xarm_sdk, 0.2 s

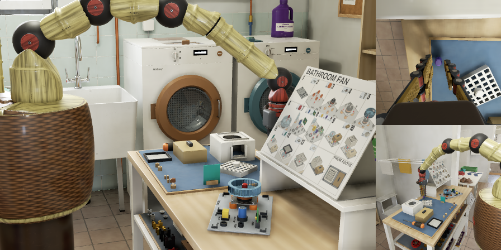R 677 -446 61, 0 0 -100, -95 32 0, 25. Base. Camera -640 -1631 616, 60 76 -24, 78 -62 0
arm.set_servo_cartesian([677.0, -445.8, 60.8, -179.7, -0.1, -108.7])
arm.set_gripper_position(161)
base.move(0.0, 0.0, 0.0)

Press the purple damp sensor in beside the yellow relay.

arm.set_servo_cartesian([677.5, -446.4, 49.1, -179.7, -0.1, -108.7])
arm.set_gripper_position(45)
